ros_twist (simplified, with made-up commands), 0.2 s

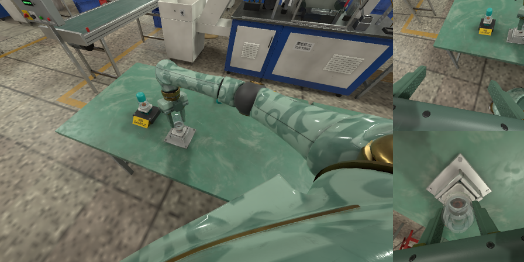R 528 -132 96, -23 1 -97, 23 -97 -6, 48. L 341 354 428, 65 -21 -73, -59 -74 -32, 110. Base. Head -26 54. Camera 126 -31 583, 53 -25 -81, -43 -90 0

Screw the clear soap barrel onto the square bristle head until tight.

right_twist: {linear: {x: 0.001, y: 0.002, z: -0.006}, angular: {x: 0.00, y: 0.00, z: 0.00}}
right_gripper: {position: 0.043}
left_twist: {linear: {x: 0.000, y: 0.000, z: 0.000}, angular: {x: 0.00, y: 0.00, z: 0.00}}
left_gripper: {position: 0.110}
cmd_vel: {linear: {x: 0.000, y: 0.000}, angular: {z: 0.00}}
head: {pan: 0.00, tilt: 0.00}
